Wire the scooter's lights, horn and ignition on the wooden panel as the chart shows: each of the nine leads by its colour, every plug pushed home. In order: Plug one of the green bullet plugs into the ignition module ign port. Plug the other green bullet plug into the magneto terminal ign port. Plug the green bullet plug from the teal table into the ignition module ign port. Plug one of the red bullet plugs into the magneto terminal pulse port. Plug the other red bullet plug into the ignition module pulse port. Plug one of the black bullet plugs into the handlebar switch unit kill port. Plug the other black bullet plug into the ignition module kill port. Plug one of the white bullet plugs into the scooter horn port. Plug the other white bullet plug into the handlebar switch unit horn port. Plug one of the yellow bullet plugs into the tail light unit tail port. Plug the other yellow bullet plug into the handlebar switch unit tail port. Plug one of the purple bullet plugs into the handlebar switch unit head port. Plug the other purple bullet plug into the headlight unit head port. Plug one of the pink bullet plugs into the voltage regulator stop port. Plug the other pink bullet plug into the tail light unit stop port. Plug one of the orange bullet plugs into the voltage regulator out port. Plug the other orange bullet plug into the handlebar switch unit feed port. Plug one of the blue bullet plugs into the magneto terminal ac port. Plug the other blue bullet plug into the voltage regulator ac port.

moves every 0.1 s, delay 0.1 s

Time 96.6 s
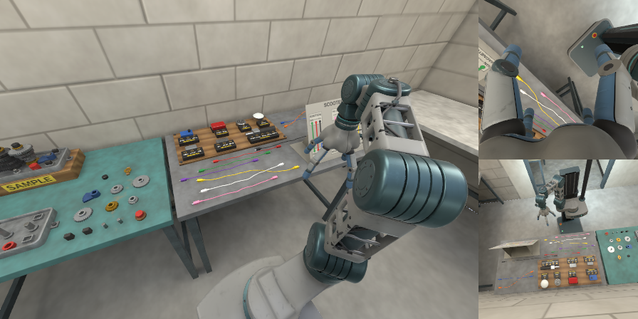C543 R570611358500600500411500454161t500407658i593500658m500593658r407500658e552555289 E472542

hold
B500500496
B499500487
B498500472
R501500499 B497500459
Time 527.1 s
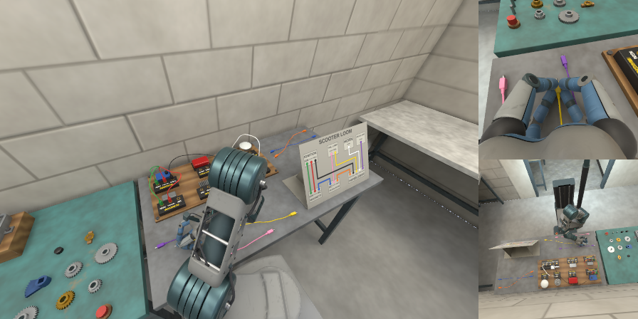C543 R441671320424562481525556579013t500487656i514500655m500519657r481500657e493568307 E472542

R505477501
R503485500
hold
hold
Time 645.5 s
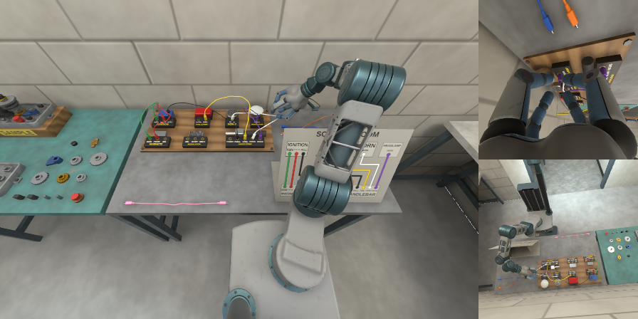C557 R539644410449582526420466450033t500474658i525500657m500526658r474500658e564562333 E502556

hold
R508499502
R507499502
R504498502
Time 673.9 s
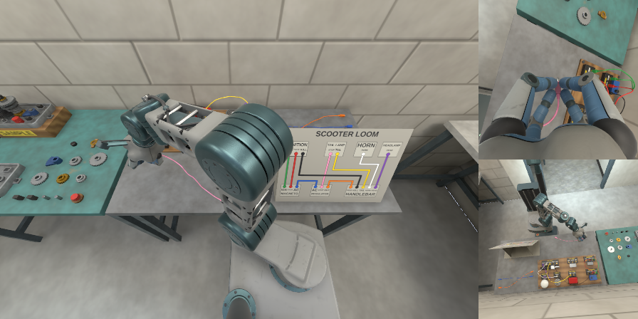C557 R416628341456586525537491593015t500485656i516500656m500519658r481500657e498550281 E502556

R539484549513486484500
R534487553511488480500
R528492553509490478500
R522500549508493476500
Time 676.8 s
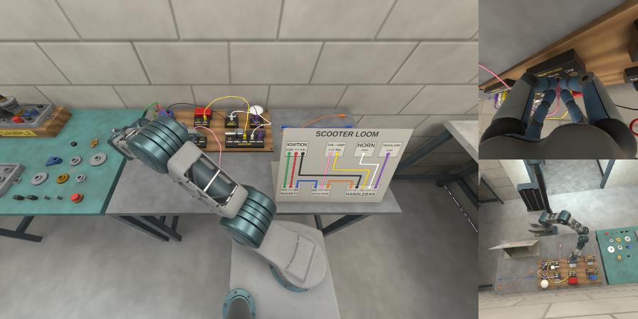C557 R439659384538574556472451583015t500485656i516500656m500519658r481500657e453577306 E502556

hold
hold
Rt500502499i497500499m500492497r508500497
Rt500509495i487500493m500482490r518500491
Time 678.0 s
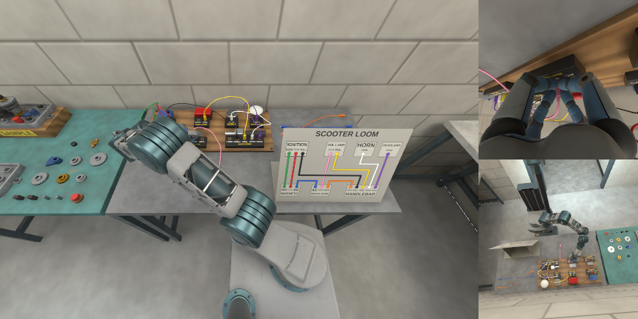C557 R438662384538573556473451583013t500487654i514500654m500519658r481500657e452579307 E502556

Rt500510495i484500491m500475486r524500486
R500509501t500516490i474500482m500464475r536500476
Rm500464474r535500475
Rt500514491i476500483m500466475
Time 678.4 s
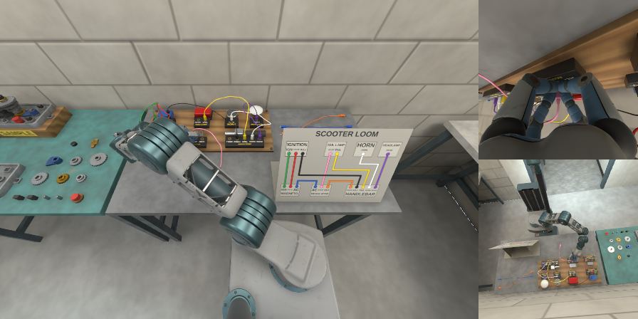C557 R438663384538574556472451583006t500492652i509500651m500516657r483500656e452579307 E502556

Rt500512493i479500486m500468478r532500479
R501505501t500507497i486500492m500476485r524500486
R501504501t500504499i491500496m500480489r520500490
Rt500501500i494500498m500484492r516500492
R501504501t500500501i496500499m500486493r514500493
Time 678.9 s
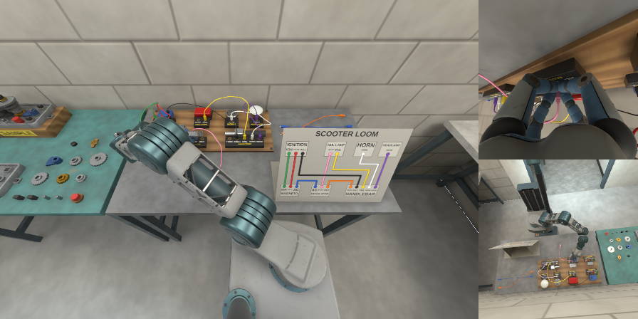C557 R438663384538574556472451583006t500492653i510500652m500517657r482500657e452579307 E502556

Rt500499501i498500500m500488494r512500494
Rt500498501i499500500m500489495r511500495
R500501501500500500500t500497501i500500501m500490495r510500495
hold
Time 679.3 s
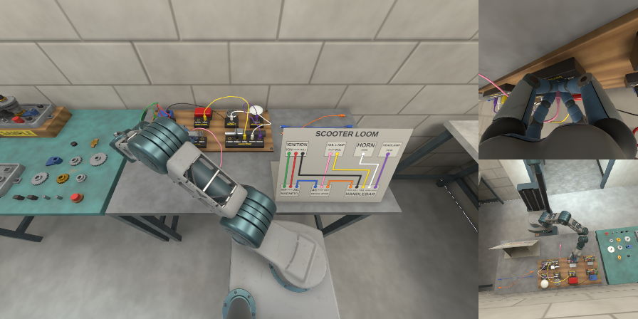C557 R438663384537574556473451583008t500491653i510500653m500517657r482500657e452579307 E502556

R500501500
hold
R500500500
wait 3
Ri501500500
R500501500t500496502i502500501m500492496r508500496
R501503500t500491503i508500502m500499498r502500498
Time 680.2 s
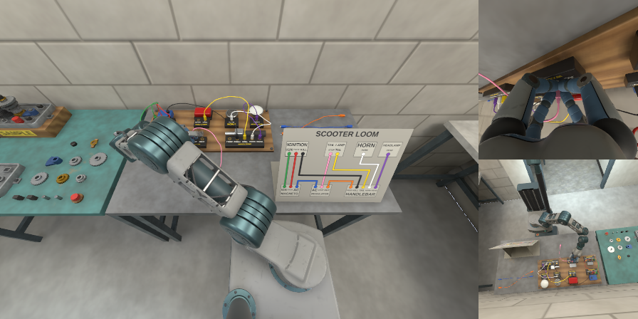C557 R438663383537574556473451583009t500490653i511500653m500518657r481500657e452578307 E502556

R501504500t500485504i514500504m500506500r495500500
Rt500483505i516500505m500507500r494500500
Rt500482506i518500506m500507501r494500501
R500506500t500482506i518500506m500505500
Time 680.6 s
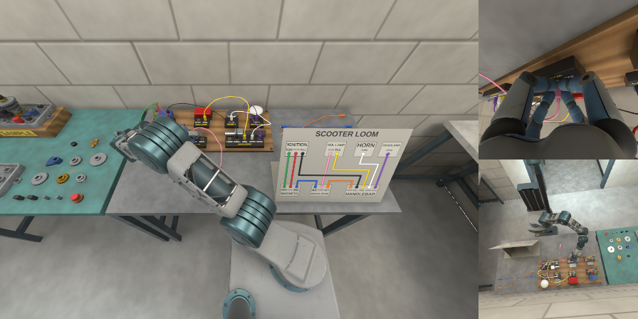C557 R438662384537574556473450583019t500485653i515500653m500523657r477500657e452578307 E502556

Rt500481506i518500506m500502500r498500500
Rt500480507i519500507
Rt500479507i520500507m500499500
R500508499t500479507i520500507
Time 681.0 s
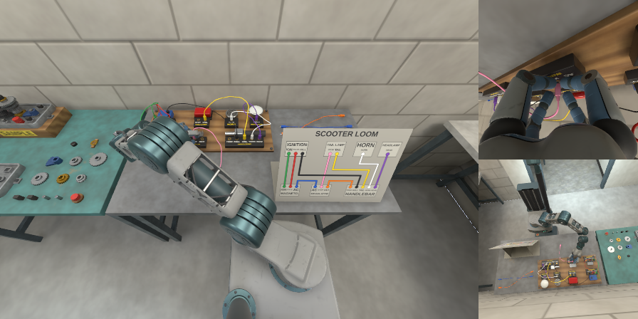C557 R438661384537573557473450582025t500482654i519500654m500526658r474500657e452578307 E502556

R500508499t500478507i521500507
R500508499t500477508i522500507
R501505500498500499500t500477508i522500507
R502501500t500477507i522500507
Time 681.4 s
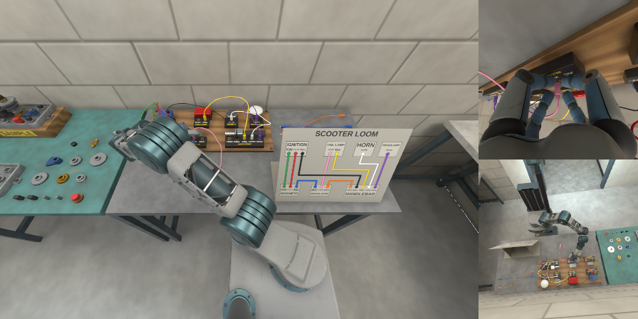C556 R438661384537573557473450582028t500478656i523500656m500525658r474500657e452578307 E502556

R503498502498500498500t500478506i520500506
R503496503t500485504i513500504m500499500r501500500
R502498503t500511500i488500500m500495500r510500500
R502500502t500518498i487500497
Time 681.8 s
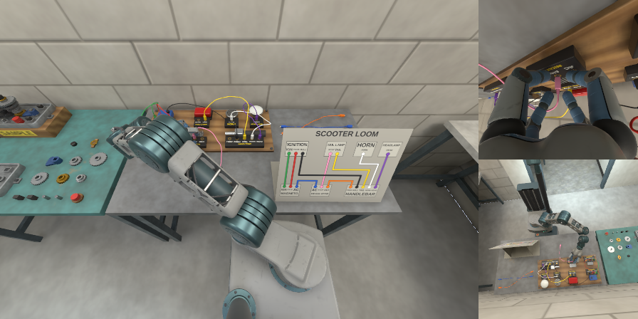C557 R439658385538574555472452583041t500465661i535500661m500525658r475500657e453577307 E502556

Rt500515496i484500496m500495500r505500500
Rt500509497i489500497m500495500r504500500
Rm500495500
Rt500505498i494500497m500495497r506500497
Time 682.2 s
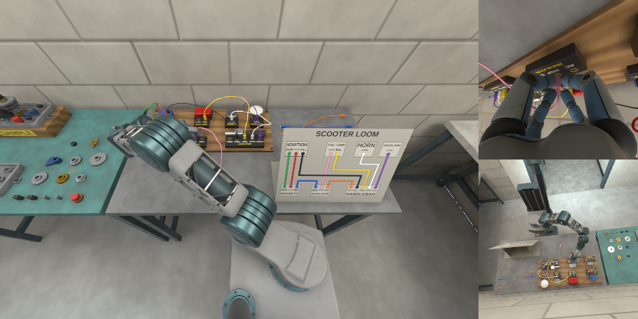C557 R440658385538574555472452583017t500483657i518500658m500519658r483500658e453577307 E502556

Rt500499500i499500500m500499500r501500500
Rt500503498i494500497m500494497r506500497
Rt500505498i491500496m500490496r510500496
Rt500506497i490500495m500489495r511500494
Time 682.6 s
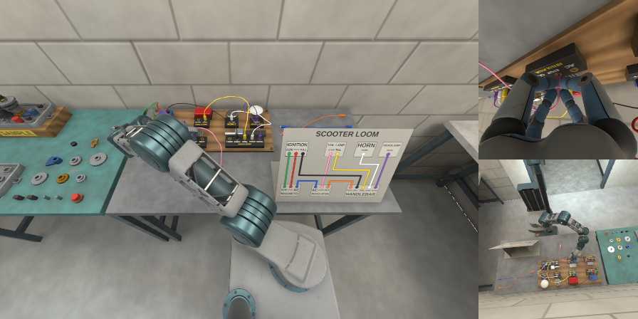C557 R439658385538574555472452583011t500486656i514500656m500516657r485500657e453577307 E502556

R500501500t500505498m500490495
Rt500503499i493500497m500491496r509500496
R500503500
R500506500
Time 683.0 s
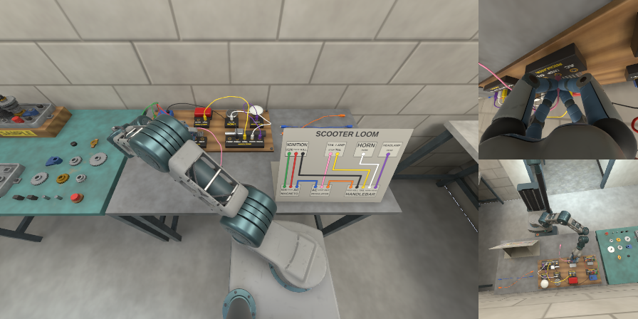C557 R439658385538574555472452583008t500488655i512500655m500515656r486500657e453577307 E502556

R501508500r510500495
R501509501t500503498i493500496m500490495
R501510501
R501511501
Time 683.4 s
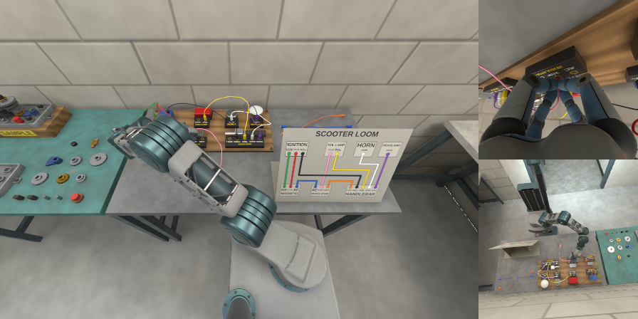C557 R439659385538574556472451583007t500489655i511500655m500515656r485500657e453578308 E502556

R501512501t500503499i493500497m500489495r512500494
Rt500504499i491500496m500487494r514500493
Rt500502499i494500497m500490495r512500494
Rt500495501i503500500m500499498r502500498
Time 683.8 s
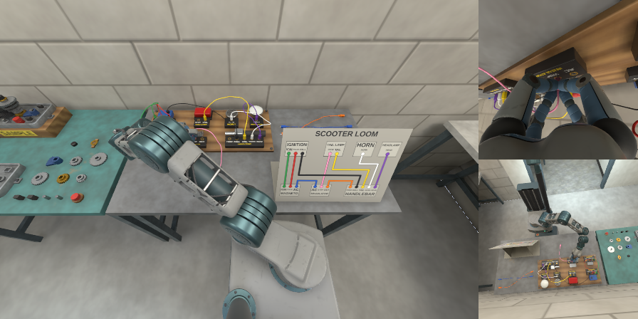C556 R439660385538573557473450582006t500489655i510500655m500514656r485500657e452579308 E502556

Rt500487502i512500502m500508500r493500500
R501510501t500486503i515500503m500511501r490500501
Ri513500503m500510502r491500501
Rt500490503i511500503r493500501
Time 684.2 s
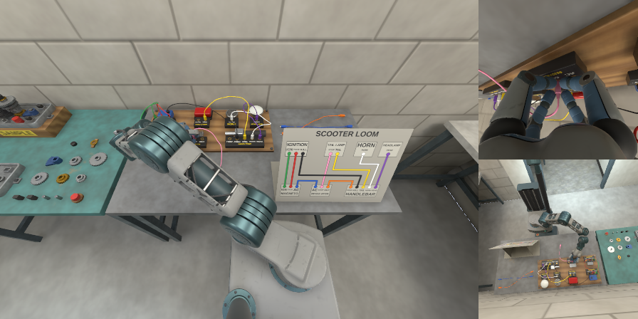C557 R439661385538573556472451583023t500482655i518500655m500524657r476500657e452579308 E502556

Rt500490503i511500503m500502500r498500500
Rt500488504i512500504
Rt500488505i513500505m500499500
R501504500t500487505i513500505m500499500r501500500
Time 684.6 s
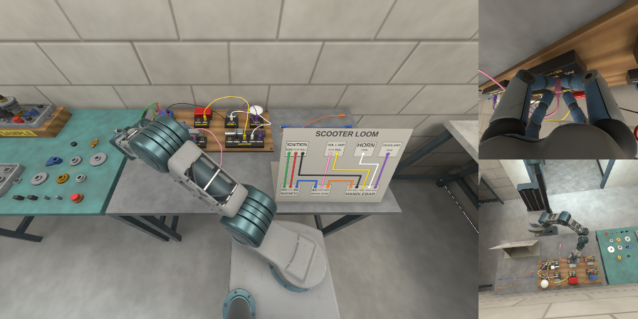C557 R439661385538574556473451583027t500480655i520500655m500526657r473500658e452579308 E502556

R501503500t500486505i514500505
R501503500t500486505i514500504
R500501500t500487504i513500504
R500499499t500487504i512500504
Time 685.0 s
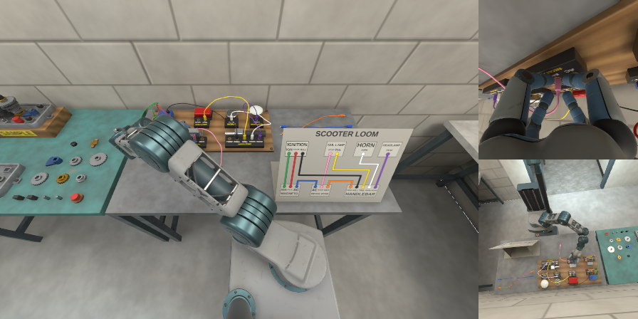C557 R439660385538574556473451583032t500475657i526500657m500526657r474500658e453578308 E502556

R500497499
R500494499
R497490495t500495502i504500501
R492485488t500501500i497500499
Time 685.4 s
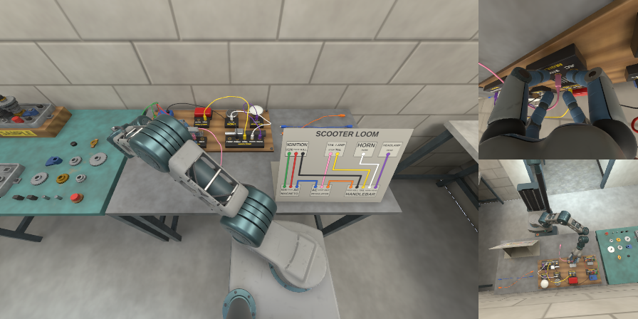C557 R439657384538574555472452583042t500464661i535500660m500526657r474500658e454577306 E502556

R486481479t500508498i492500498
R482477474t500509497i491500497
R479474470t500507498
R477472467
